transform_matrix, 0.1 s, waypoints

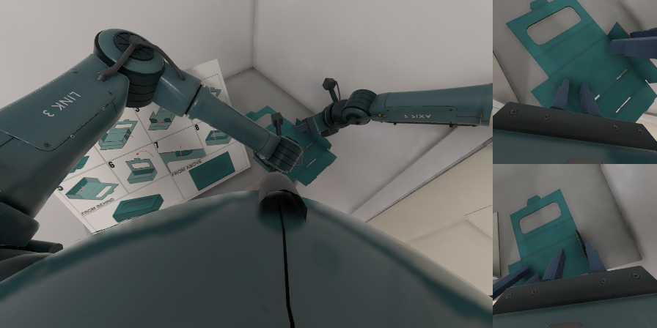R 574 -117 844, 44 39 -81, 61 -79 -5, 38. L 481 -41 817, 61 -2 -80, -3 -100 1, 22. Base. Head 7 57. Camera 97 9 1330, 54 7 -84, 12 -99 0
right matrix: 0.656 0.612 0.442 0.574 0.471 -0.789 0.394 -0.117 0.590 -0.050 -0.806 0.844; gripper: 0.038
left matrix: 0.795 -0.027 0.605 0.481 -0.017 -1.000 -0.023 -0.041 0.606 0.008 -0.796 0.817; gripper: 0.022
base: 0.000 0.000 0.000
head: 0.122 0.994

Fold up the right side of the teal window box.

right matrix: 0.657 0.614 0.437 0.567 0.471 -0.787 0.399 -0.112 0.589 -0.056 -0.806 0.836; gripper: 0.026
left matrix: 0.804 -0.024 0.595 0.481 -0.012 -1.000 -0.025 -0.041 0.595 0.013 -0.804 0.807
base: 0.000 -0.001 0.000
head: 0.120 0.990
